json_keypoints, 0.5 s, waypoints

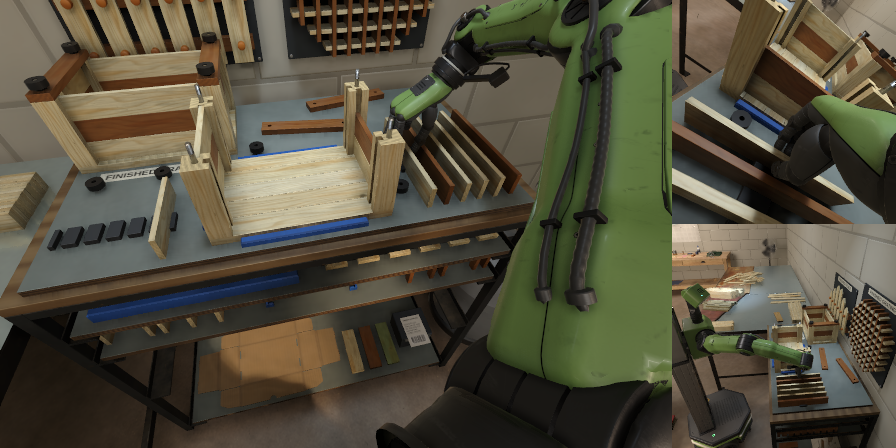R 489 -487 901, 0 0 -100, 38 92 0, 14, tips 15 32 124, 23 62 125, 6 61 125, -10 40 66. Base. Head -35 47. Camera 115 -46 1272, 56 -39 -73, -58 -82 0
{"arm": {"points": [489.0, -487.4, 1020.6, 482.4, -503.1, 900.6, 495.5, -471.6, 900.7], "thumb": [15.2, 32.4, 124.2], "index": [23.3, 61.7, 125.3], "middle": [6.4, 61.3, 124.9], "ring": [-9.8, 40.4, 66.1]}, "base": [0.0, 0.0, 0.000], "head": [-0.614, 0.819]}

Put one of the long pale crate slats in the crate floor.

{"arm": {"points": [488.9, -487.6, 1017.1, 484.2, -499.5, 897.1, 493.9, -476.0, 897.1], "thumb": [15.2, 37.4, 124.2], "index": [23.3, 56.7, 125.3], "middle": [6.4, 57.3, 124.9], "ring": [-9.8, 40.4, 66.3]}}
